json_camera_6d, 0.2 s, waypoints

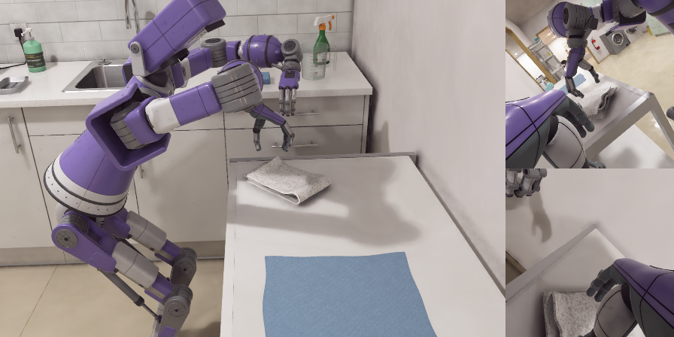R 56 -66 1506, 2 94 34, 99 -5 10, 61, tips 15 9 124, 21 85 125, 4 85 125, -13 85 121. L 108 -193 1716, 0 98 21, 13 -20 97, 45, tips 15 -17 124, 21 -77 125, 4 -77 125, -12 -77 122. Camera 712, -3 -89 -45
{"right": {"position": [0.056, -0.066, 1.506], "rotation": [-0.109, -0.337, 0.935, 0.994, -0.052, 0.097], "gripper": 0.061, "thumb": [0.015, 0.009, 0.124], "index": [0.021, 0.085, 0.125], "middle": [0.004, 0.085, 0.125], "ring": [-0.013, 0.085, 0.121]}, "left": {"position": [0.108, -0.193, 1.716], "rotation": [-0.992, -0.029, 0.123, 0.127, -0.205, 0.971], "gripper": 0.045, "thumb": [0.015, -0.017, 0.124], "index": [0.021, -0.077, 0.125], "middle": [0.004, -0.077, 0.125], "ring": [-0.012, -0.077, 0.122]}}

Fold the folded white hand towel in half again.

{"right": {"position": [0.059, -0.065, 1.503], "rotation": [-0.426, -0.291, 0.857, 0.904, -0.174, 0.390], "gripper": 0.061, "thumb": [0.015, 0.009, 0.124], "index": [0.021, 0.085, 0.125], "middle": [0.004, 0.085, 0.125], "ring": [-0.013, 0.085, 0.121]}, "left": {"position": [0.108, -0.193, 1.716], "rotation": [-0.992, -0.029, 0.124, 0.127, -0.205, 0.970], "gripper": 0.045, "thumb": [0.015, -0.017, 0.124], "index": [0.021, -0.078, 0.125], "middle": [0.004, -0.077, 0.125], "ring": [-0.012, -0.077, 0.122]}}
